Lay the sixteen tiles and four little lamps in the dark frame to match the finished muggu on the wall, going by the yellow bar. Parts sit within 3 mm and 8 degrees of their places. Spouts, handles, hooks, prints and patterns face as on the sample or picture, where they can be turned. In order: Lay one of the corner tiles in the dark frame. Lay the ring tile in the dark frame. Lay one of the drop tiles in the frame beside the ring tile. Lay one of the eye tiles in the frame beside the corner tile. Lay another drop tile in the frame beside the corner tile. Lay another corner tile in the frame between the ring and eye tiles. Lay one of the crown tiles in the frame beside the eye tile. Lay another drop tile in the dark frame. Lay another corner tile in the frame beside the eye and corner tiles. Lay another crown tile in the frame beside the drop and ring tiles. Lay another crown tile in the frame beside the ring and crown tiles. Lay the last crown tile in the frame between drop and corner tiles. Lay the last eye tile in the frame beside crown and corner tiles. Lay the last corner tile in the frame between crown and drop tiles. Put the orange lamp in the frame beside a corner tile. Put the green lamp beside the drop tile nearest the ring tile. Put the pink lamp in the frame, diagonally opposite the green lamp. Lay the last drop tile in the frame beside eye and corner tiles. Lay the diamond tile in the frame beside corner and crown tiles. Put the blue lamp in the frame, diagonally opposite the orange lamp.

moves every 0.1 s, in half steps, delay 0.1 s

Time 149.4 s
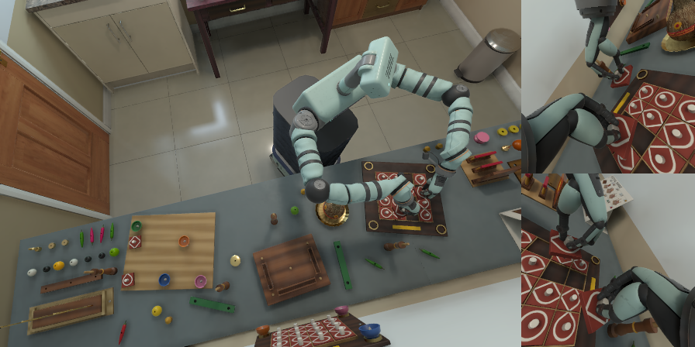C569 R635762306500600500581500441005t512529604i520544605m505548606e541714315 L658762326501600500531500595005t512471604i521454605m505452605e687725419

R588538505497536496500 L559544540498532498500
R582546506497536496500 L552552537500532500500
R561560505499534496500 L536562527500530500500
R539570502499530494500 L518566515500528498500
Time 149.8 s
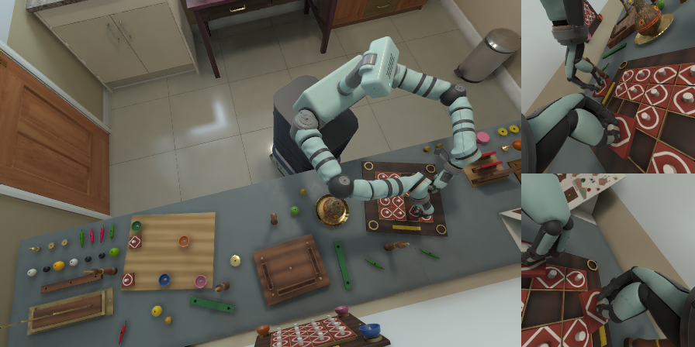C569 R652774306502600500563499422005t512529604i520544605m505548606e561720321 L670775333501600499552501585005t512471604i521454605m505452605e691735425

R518562501497520496500 L507554507500516498500
R504546501498508498500 L500538502
R498522502500502498500 L496518503
hold
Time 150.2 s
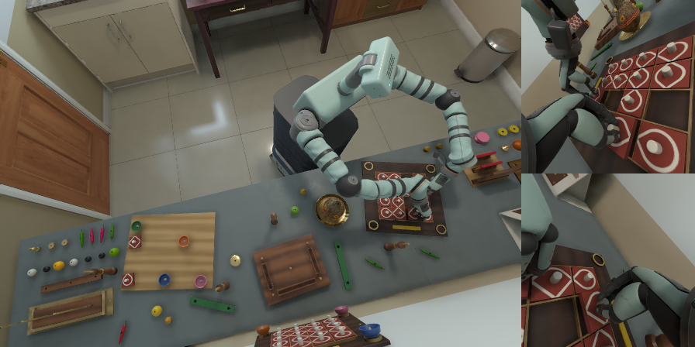C569 R655784306504600499555497417005t512529604i520544605m505548606e566726323 L671784334501600498558501581005t512471604i521454605m505452605e691741426

hold
L496498501
hold
hold
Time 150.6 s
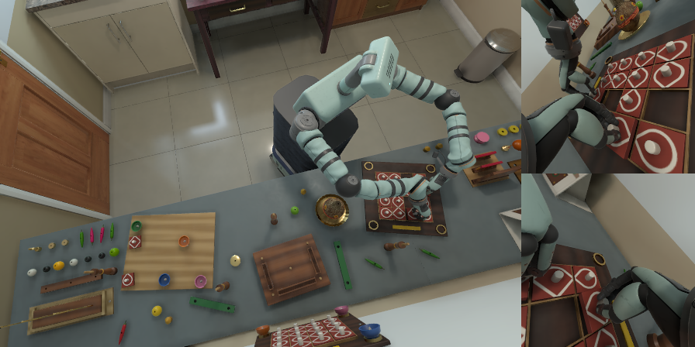C569 R655784306504600499555497417005t512529604i520544605m505548606e566726323 L671785334501600498558501581005t512471604i521454605m505452605e691741426

hold
R496496503
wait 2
Rt501507498m500494496
hold
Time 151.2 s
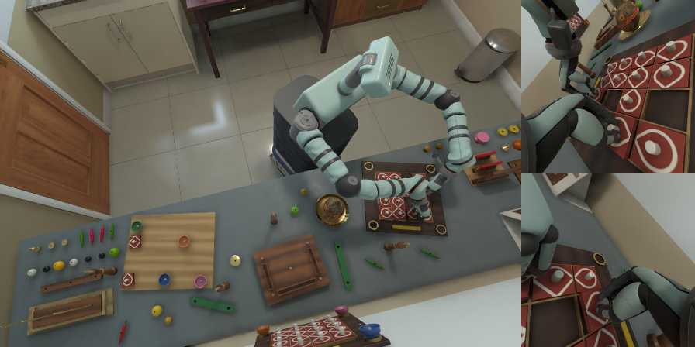C569 R655784306504600499555497417005t512529604i520544605m505548606e566726323 L671785334501600498558501581005t512471604i521454605m505452605e691741425

L496496501
hold
hold
R496498501498504498500 L498498500
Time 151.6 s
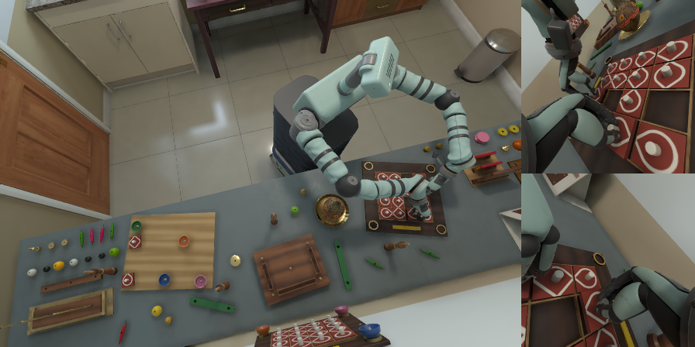C569 R655784306504600499555497417005t512528604i520544605m505547605e566726323 L671785334501600498558501581005t512471604i521454605m505452605e690741425

R496500501496508499500 L496502499
R496500503496506499500 L496508501502500498500
R496502503496504501500 L498510500
R496508503 L498506500
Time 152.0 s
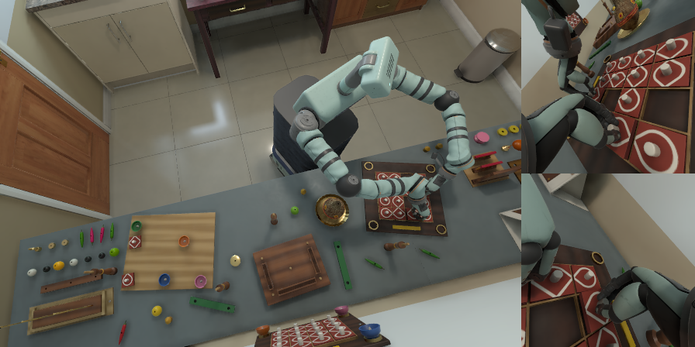C569 R655785306504600496551494414005t512528604i520544605m505547605e567726323 L671787334502600499558499581005t512471604i521454605m505452605e690742425

R498510502
R498506500 L496498503
Re505500503
Ri499497499m500495499
